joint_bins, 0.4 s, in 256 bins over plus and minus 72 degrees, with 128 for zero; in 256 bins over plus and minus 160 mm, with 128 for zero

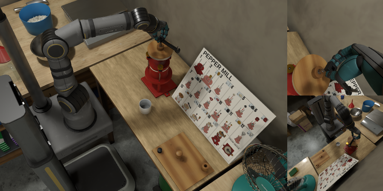R joints 63 -13 50 100 31 51 -40, 488 7 320, 12 -7 -99, 95 29 9, 18, tips 13 24 104, 20 54 105, 6 54 106. Torso joints 571. Base. Camera -64 -731 1183, 31 49 -81, 85 -53 0

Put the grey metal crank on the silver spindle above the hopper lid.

122 127 118 137 145 123 116 10 128 128 128 128 128 128 128 128 128 128 128 128 128
